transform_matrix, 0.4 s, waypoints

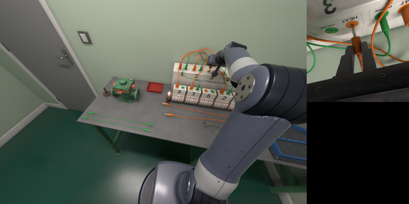R 703 -73 1125, 77 0 -64, 0 100 -1, 16. Base. Head 12 48. Camera 18 170 1453, 65 14 -74, 21 -98 0
matrix: -0.644 -0.004 0.765 0.703 -0.007 1.000 -0.001 -0.073 -0.765 -0.006 -0.644 1.125; gripper: 0.016
base: 0.000 0.000 0.000
head: 0.209 0.838

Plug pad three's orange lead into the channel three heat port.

matrix: -0.645 -0.004 0.764 0.703 -0.006 1.000 0.000 -0.072 -0.764 -0.005 -0.645 1.119; gripper: 0.000
